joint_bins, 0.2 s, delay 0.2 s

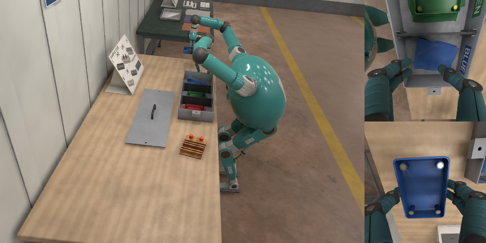R joints 139 102 -84 109 113 -104 -51, 435 -364 174, 0 0 -100, 0 100 0, 79, tips 0 -52 145, 12 44 146, -12 44 146. L joints 147 35 -77 107 -61 86 99, 334 -77 148, 0 -1 -100, 100 -7 0, 50, tips 0 34 146, 12 -33 146, -12 -34 147. Torso joints 336. Base. Camera 417 1869 1087, 1 -81 -58, -99 -8 8

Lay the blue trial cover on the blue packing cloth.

128 125 130 132 130 129 135 129 128 128 128 128 128 128 128 128 128 128 134 129 134 129 129 129 102 128 128 128 128 128 128 128 128 128 128 128 128 128
